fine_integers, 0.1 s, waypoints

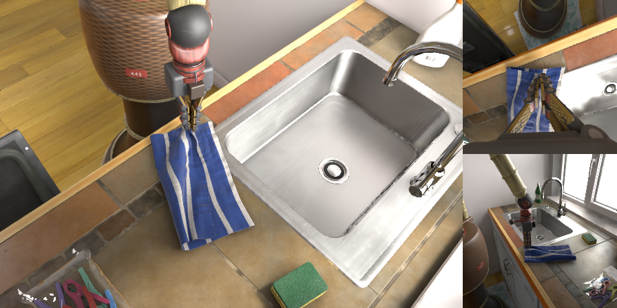R 430 178 234, 0 1 -100, -49 87 1, 2. Camera 1060 248 1006, -58 4 -81, -6 99 9
43016,17751,23444,7970,-30369,-101,155

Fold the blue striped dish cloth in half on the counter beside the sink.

43569,18066,23985,8053,-30339,-75,0
